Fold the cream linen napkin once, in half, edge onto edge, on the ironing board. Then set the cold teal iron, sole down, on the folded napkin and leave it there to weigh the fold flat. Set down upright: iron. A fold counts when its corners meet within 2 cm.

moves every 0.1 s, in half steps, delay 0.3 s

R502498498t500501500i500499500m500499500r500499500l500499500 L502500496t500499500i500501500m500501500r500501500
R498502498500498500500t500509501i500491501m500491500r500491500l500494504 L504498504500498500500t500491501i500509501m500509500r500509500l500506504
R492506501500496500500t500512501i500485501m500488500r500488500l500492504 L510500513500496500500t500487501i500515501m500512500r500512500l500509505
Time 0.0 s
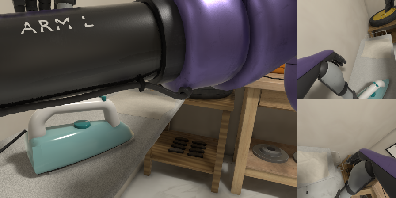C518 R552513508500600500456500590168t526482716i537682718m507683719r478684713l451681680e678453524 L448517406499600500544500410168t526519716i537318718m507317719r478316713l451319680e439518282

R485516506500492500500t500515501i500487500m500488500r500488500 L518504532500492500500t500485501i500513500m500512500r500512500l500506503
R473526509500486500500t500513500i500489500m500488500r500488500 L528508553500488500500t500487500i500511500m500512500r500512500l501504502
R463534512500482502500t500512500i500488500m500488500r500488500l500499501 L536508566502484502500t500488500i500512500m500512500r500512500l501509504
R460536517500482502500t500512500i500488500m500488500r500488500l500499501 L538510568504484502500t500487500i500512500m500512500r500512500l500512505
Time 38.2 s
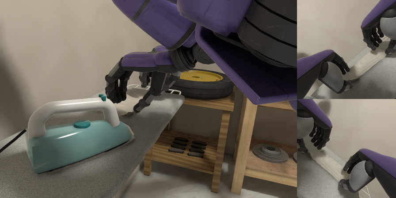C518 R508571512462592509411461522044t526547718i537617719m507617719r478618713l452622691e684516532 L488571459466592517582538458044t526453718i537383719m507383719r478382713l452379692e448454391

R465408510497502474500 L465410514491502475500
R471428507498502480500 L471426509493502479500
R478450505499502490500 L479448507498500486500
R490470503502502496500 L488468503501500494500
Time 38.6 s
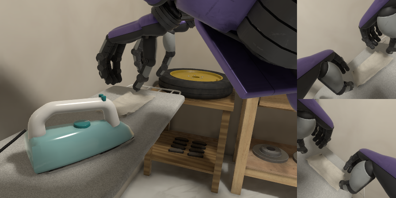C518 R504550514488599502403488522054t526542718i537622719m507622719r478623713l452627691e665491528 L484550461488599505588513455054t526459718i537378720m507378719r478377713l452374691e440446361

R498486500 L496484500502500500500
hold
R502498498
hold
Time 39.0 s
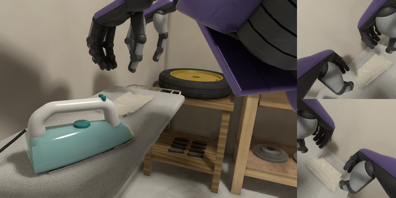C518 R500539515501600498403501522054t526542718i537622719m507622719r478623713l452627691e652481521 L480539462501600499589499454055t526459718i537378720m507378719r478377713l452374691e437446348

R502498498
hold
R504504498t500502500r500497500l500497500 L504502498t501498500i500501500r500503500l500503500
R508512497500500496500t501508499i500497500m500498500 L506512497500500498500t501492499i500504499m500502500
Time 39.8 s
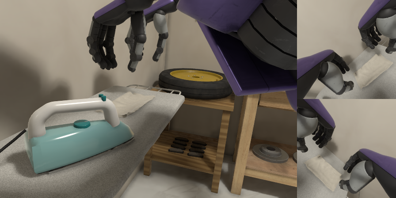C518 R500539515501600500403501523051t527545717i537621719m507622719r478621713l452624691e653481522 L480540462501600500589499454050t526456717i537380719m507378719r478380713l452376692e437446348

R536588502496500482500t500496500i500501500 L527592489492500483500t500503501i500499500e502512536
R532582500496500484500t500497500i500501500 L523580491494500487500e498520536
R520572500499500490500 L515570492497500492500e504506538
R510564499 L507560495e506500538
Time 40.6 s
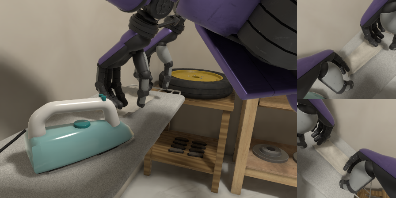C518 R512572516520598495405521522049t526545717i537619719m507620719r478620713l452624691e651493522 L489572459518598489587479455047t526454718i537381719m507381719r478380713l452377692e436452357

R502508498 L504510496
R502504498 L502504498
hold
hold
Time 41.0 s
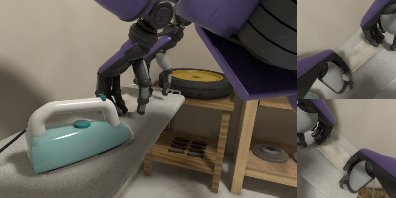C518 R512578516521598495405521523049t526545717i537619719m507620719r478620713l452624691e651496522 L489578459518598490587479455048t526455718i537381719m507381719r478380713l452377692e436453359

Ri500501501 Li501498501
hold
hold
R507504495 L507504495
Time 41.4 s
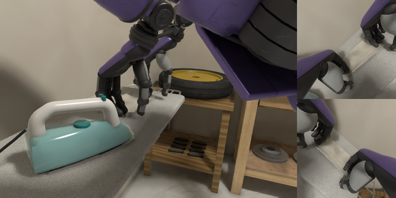C518 R512578516520598495405520523048t526545717i537618719m507620719r478620713l452624691e652497522 L489578459518598491587480455047t526455718i536382719m507381719r478380713l452377692e436453359

R515504492i500502500 L515504492i500497501
R525504489 L525504489
R533504488i501501500 L533504486
R535504486 L534506484
R535504486498500496500 L534506482498502496500
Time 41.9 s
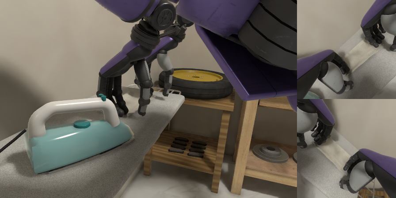C518 R513578515519598496405520523049t526545717i536620719m507620719r478620713l452624691e653497523 L490578459517598491587481455049t526455718i537380720m507381719r478380713l452377692e437452360

R535504486 L534506482i500501500
R535504486 L534506484i500502500
R535504486i500499500 L536506484e504510534
R535504486i500498500 L536506484i500503499
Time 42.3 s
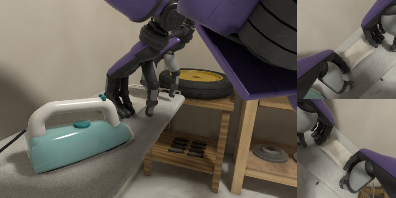C518 R520578513518598496405519523050t526545717i537621719m507620719r478620713l452624691e659497526 L497578456517598492587481455049t526455718i537379720m507381719r478380713l452377692e438451362

R533504486 L534506484
R535504486i499498500 L534504484
R533502488e508504503 L532504484
R527504487 L527504487
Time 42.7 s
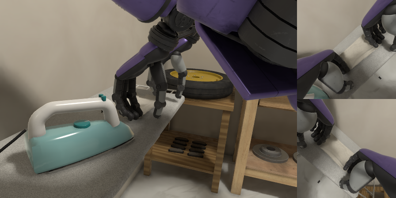C518 R527578510518598496405519523049t526545717i537620719m507620719r478620713l452624691e666497528 L504578454517598492587481455048t526455718i537381719m507381719r478380713l452377692e439450367

R517502492 L517502490
R509502495
hold
hold
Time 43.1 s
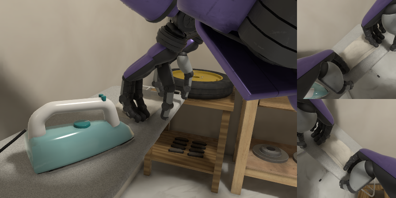C518 R532578508518598495405519523049t526545717i536619719m507620719r478620713l452624691e671496530 L509578451517598492587481455048t526455718i537381719m507381719r478380713l452377692e441448371

hold
L505504495i500500501
R511504495i501499500 L513504494498500496500
R521504491500500496500 L523504491
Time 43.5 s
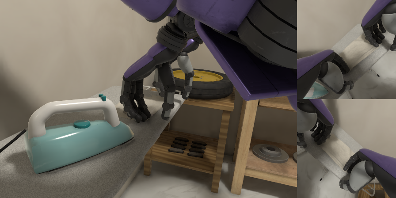C518 R533578508519598495405520523049t526545717i536619719m507620719r478620713l452624691e671496530 L510578451518598491587480455048t526455718i537381719m507381719r478380713l452377692e442448371

R525504491 L527506489
R523504489502498496500 L527506489496502498500i501501500
R515504492 L517506492
L509506493496500496500
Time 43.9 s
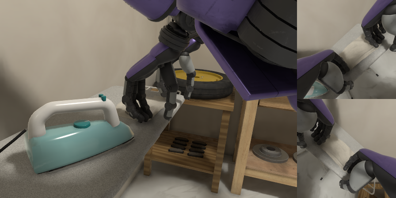C518 R535578507520598495405521523049t526545717i537619719m507620719r478620713l452624691e672495531 L512578451519598492587479455048t526455718i537381720m507381719r478380713l452377692e442448372

hold
L504506496
R504502498i499500500 L504504496i499501499
R504496498 L504496496
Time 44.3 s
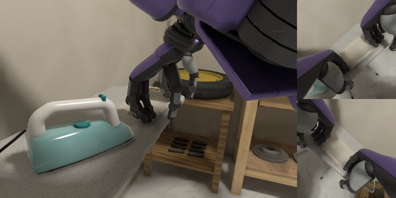C518 R537578506520598496405520523049t526545717i537619719m507620719r478620713l452624691e674495531 L515578450518598491587480455048t526455718i537381720m507381719r478380713l452377692e444446375

R504484498 L504484496
R502464498498500498500 L500460498i500499500e497498488
R496446498 L494442503500502500500e498490480
R478442505501502508500 L475444513503502508500e502484486
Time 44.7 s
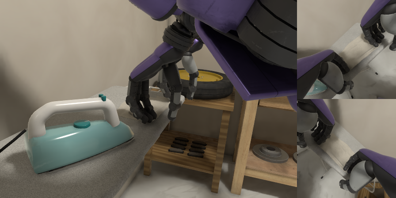C518 R538578506521598496405521522049t526545717i536619719m507620719r478620713l452624691e674495531 L515578449519598490587478455048t526455718i537382719m507381719r478380713l452377692e444446374

R461452513504502516500 L454456523508500515500e508488499
R444474521507500523500 L437476533511500523500e507494511
R430490524507500529500 L426490539513500527500e509500523
R426500525508500531500 L424500539513500529500e508504531
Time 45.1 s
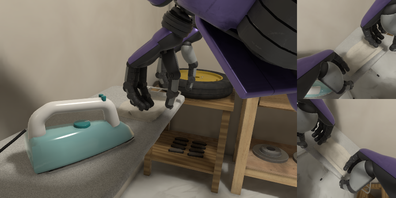C518 R534567507517598495404518523049t526545717i536619719m507619719r478620713l452624691e673491531 L511567452516598492587482454048t526455718i537381719m507381719r478380713l452377692e444442369

R428500524508500531500 L428500539515500528500e508508535
R438502519505500530500 L437498532513498525500e506510534
R450500516505502526500 L447498526512498521500
R467500510504502520500 L462498519510498517500
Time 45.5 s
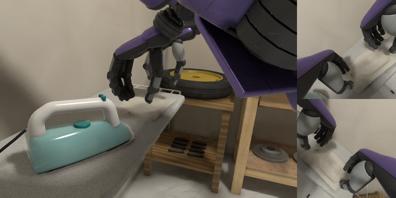C518 R520565513500600500403500523049t526545717i536619719m507619719r478620713l452624691e672494531 L496565460500600499588500453048t526455718i537381719m507381719r478380713l452377692e445440369

R480500504504500514500 L479498511505498511500
L492498503
R500500496 L498498500
hold
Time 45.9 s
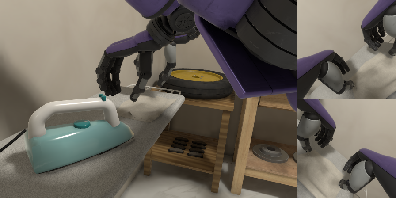C518 R507565518485599503404484523049t526545717i536619719m507619719r478620713l452624691e672501530 L483565467486599507587516454048t526455718i537381719m507381719r478380713l452377692e445441371

hold
R504508498 L504508500502500502500
R506522497 L506522499
R507540495502500502500e500532498 L508540501502500502500
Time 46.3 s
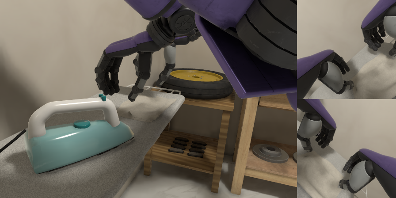C518 R506565518481598504404481523049t526545717i536619719m507619719r478620713l452624691e672503531 L481565467483598508587518454048t526455718i537381719m507381719r478380713l452377692e446441372

R507548495502500504500e506534499 L510548503502500502500
R507542495e502536498 L508540503
R506524497e498528496 L506524499500500502500
R504514496e496516496 L504514498
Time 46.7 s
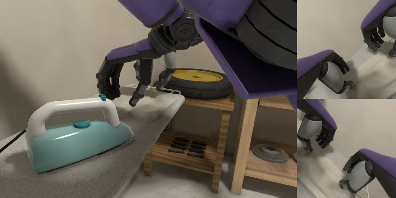C518 R507571517480598505405480523049t526545717i536619719m507619719r478620713l452624691e673505531 L482571468482598509587520455048t526455718i537381719m507381719r478380713l452377692e446443376

R504512496e489516495 L502512498
Re489516495
R500502498
hold
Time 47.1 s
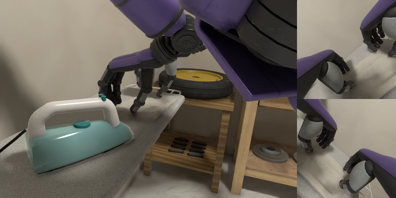C518 R507576517479598505405479523049t526545717i536619719m507619719r478620713l452624691e675510531 L483576469481598510587522455048t526455718i537381719m507381719r478380713l452377692e447447383

hold
L502500498
hold
R494498499 L496500498
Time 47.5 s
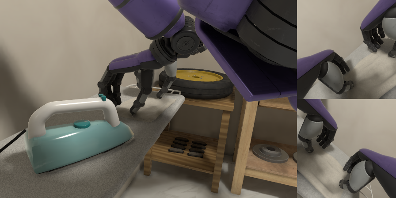C518 R507578517480598505405479523049t526545717i536619719m507619719r478620713l452624691e675511531 L483577469481598510587521455048t526455718i537381719m507381719r478380713l452377692e447447383

R484498500 L488500499
R478500501 L482500500
R476498501 L480500498
R476498501 L480500498
R476498503 L480500498
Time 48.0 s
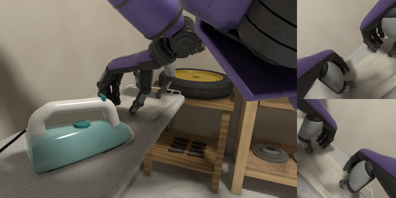C518 R506578518480598505405479522049t526545717i536619719m507619719r478620713l452624691e673511530 L482578469481598510587521455048t526455718i537381719m507381719r478380713l452377692e446447382

R476498503e473506489 L480500500
R476498501e473506489 L480500502
R476498503e475510489 L478500501t499500500
R476498503e470512487 L478500499
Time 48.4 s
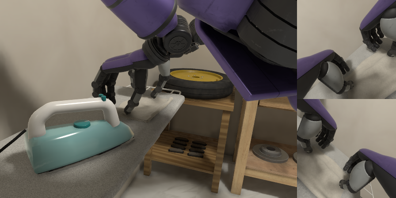C518 R500578519481598505405480522049t526544717i536619719m507619719r478620713l452624691e668510528 L477578469482598509587520455048t527455718i537381719m507381719r478380713l452377692e444448378

R474498501e470512485 L478500499
R476498501e470512485 L480500500
R480498500e474512487 L484500500
R484498500 L486500500
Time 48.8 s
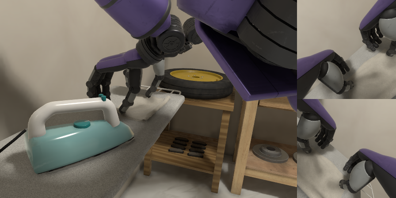C518 R494578520481598504405480522049t526544717i536619719m507619719r478620713l452624691e662509526 L473578470482598509587520455048t527455718i537381719m507381719r478380713l452377692e442448374

R490498499 L490500499502498502500
hold
hold
hold
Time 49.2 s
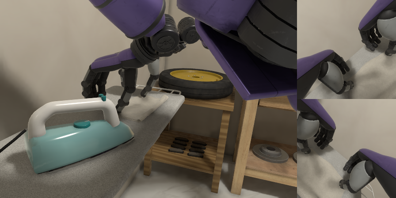C518 R489578520481598505405480522049t526544717i536619719m507619719r478620713l452624691e658509524 L469578470482598509587520455048t526456718i537381719m507381719r478380713l452377692e441449370

hold
hold
hold
hold
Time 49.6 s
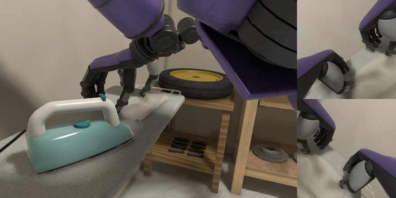C518 R489577521480598505405479523049t526544717i536619719m507619719r478620713l452624691e658509524 L468578470482598510587520455048t526456718i537381719m507381719r478380713l452377692e441449370

Lt500499500
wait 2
R502494498 L502496498
R502486498 L502488498
R506470497 L504474498
R514456496500500502500 L508460497500500502500
R526454497 L515456494
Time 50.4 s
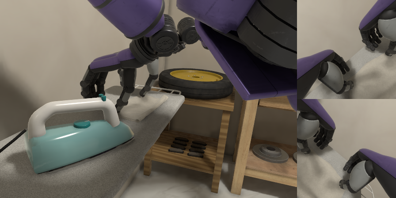C518 R489577520480598505405479523049t526544717i536619719m507619719r478620713l452624691e658509524 L468577470482598510587521455048t526455718i537381719m507381719r478380713l452377692e441449370

R538466502e523488511 L525460493t500501500
R536480502 L523472493
R526490499 L517486494
R514496496 L509494495
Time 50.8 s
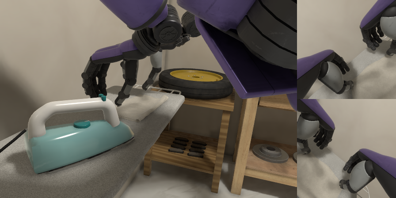C518 R492568521478597506405477523049t526544717i536619719m507619719r478620713l452624691e661506526 L470569469481598510587522456048t526455718i537381719m507381719r478380713l452377692e442445368

hold
L502498498
hold
hold
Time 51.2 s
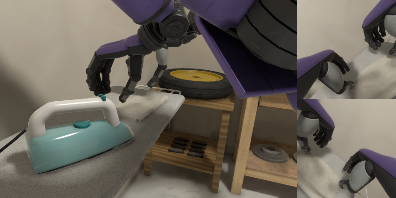C518 R497566521478597505405477523049t526544717i536619719m507619719r478620713l452624691e667504529 L473566468481598510587522456048t526456718i537381719m507381719r478380713l452377692e444442369

R500506498 L500504500
R498516498 L500514500
R496530498500500498500 L498528500
R494540501 L496538502500502500500
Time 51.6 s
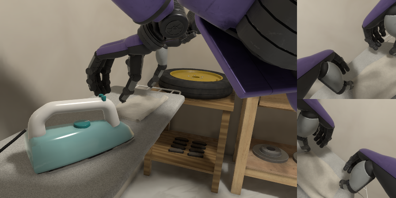C518 R497567521479598505405478523049t526544717i536619719m507619719r478620713l452624691e666504528 L473566469481598510587522455048t526456718i537381719m507381719r478380713l452377692e444442369

R494536499 L496536500e493534527
R496524498 L498524498500500498500
R500512498502500500500 L502514498
R504510496 L502510498
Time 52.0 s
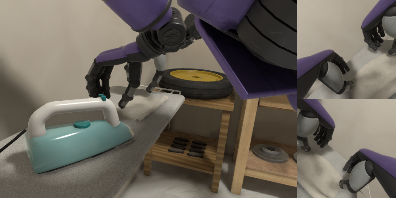C518 R496574521480598505405480523049t526544717i536619719m507619719r478620713l452624691e664507527 L472573469481598509586521454048t526456718i537381719m507381719r478380713l452377692e443445372

R502508496 L502508498
hold
R502498498
hold
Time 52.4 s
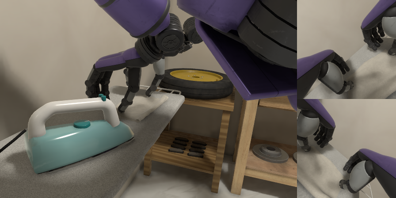C518 R495577521480598505405480522049t526544717i536619719m507619719r478620713l452624691e664510527 L472577469482598509587521455048t526456718i537381719m507381719r478380713l452377692e442448373

hold
R500498498 L496498500
R496498498 L490498501
R492500501t500501500 L486498502
R490500501 L482498504
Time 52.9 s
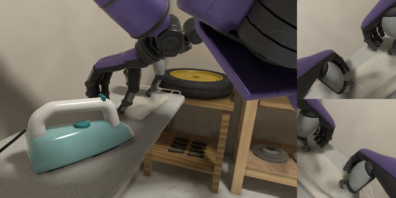C518 R495578522480598505405480522049t526544717i536619719m507619719r478620713l452624691e664510527 L472577469482598509587520455048t526456718i537381719m507381719r478380713l452377692e442448373

R490498501 L480498504
R490498501500502502500 L480498504
R490498501 L482496504
R490498499500500502500e483508492 L484496504
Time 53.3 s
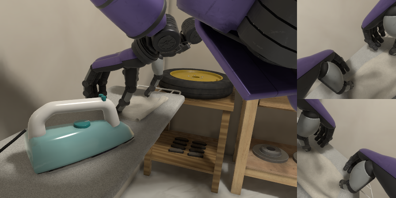C518 R493578522481598505405480522048t526545717i536619719m507619719r478620713l452624691e662510526 L469577470482598509587520455049t526456718i537381719m507381719r478380713l452377692e441449371

R492498499e483506492 L484498504
R492498501500500502500t500499500e485510492 L484498504
L490498501
L498498498
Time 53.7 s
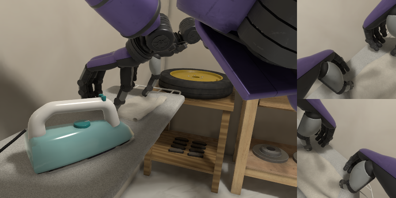C518 R491578523481598505405480523048t527545717i536619719m507619719r478620713l452624691e660510525 L465577472482598509587520454049t526456718i537381719m507381719r478380713l452377692e440449368

hold
hold
L502498498500500502500
hold
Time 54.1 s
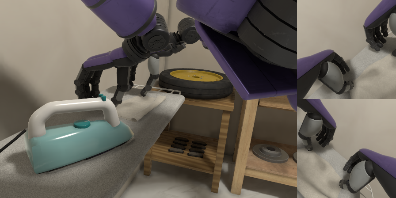C518 R490578523480598504405479523049t526545717i536619719m507619719r478620713l452624691e659509525 L463577473482598509587520455049t526456718i537381719m507381719r478380713l452377692e440450367

L498498498
L492500501500498500500
L488500503
L488498503500500502500
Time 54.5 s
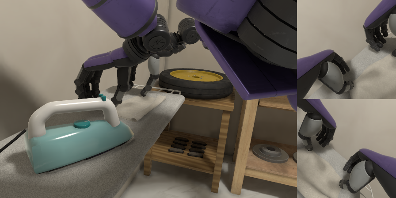C518 R490578523480598505405479523049t526545717i536619719m507619719r478620713l452624691e659509525 L463577473481598509587521455049t526456718i537381719m507381719r478380713l452377692e440450368

L492498501t500499500
hold
hold
hold
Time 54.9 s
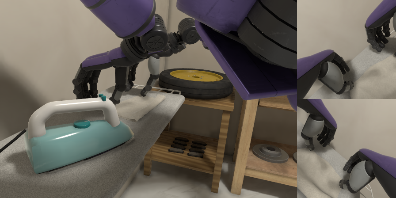C518 R490578523480598505405479523049t527545717i536619719m507619719r478620713l452624691e659509525 L460577474481598509587521455049t526456718i537381719m507381719r478380713l452377692e440450367

R502488496 L502488498
R502476496 L502472498
R502452496 L504446498
R504432496t500497500i500503500m500503500r500503500l500503500 L507424493500500498500t500503500i500497500m500497500r500497500l500497500
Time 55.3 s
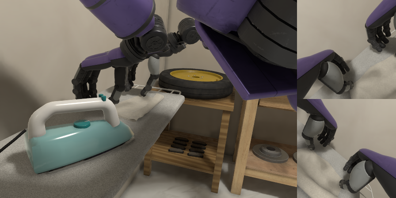C518 R490578523480598505405479523049t526545717i536619719m507619719r478620713l452624691e659509525 L460577474481598509587522455048t526455718i537381719m507381719r478380713l452377692e440450368

R509414489499500494500e485450496 L522410483497500494500
R516406480499500488500 L537408474495500489500
R521402469496500482500 L550412466492500485500
R526408465496498480500 L556418463490500483500e509474477
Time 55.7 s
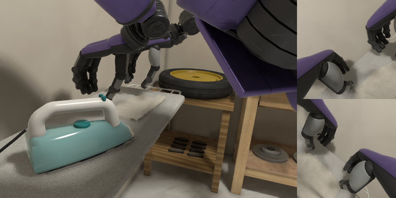C518 R490566523480598505405479523052t526543717i536620719m507621719r478622713l452625691e659505525 L461565473482598510587521455051t526457718i537379719m507379719r478378713l452375692e440445362

R524420467496498480500 L552428466490500485500e508480485
R519434472498500482500 L547440470490500485500e509482493
R514454480499500488500 L534458480493502489500
R509472487499500492500 L521472488495502493500
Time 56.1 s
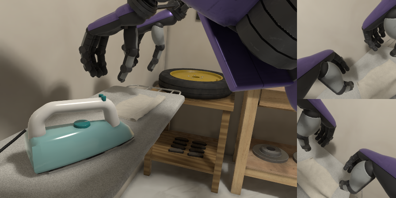C518 R496547517492600502403491523055t526542717i536621719m507622719r478623713l452627691e656489524 L472546466493600505589509455054t526458718i537378719m507378719r478377713l452374692e442437350

R505488493 L511488493
hold
hold
hold
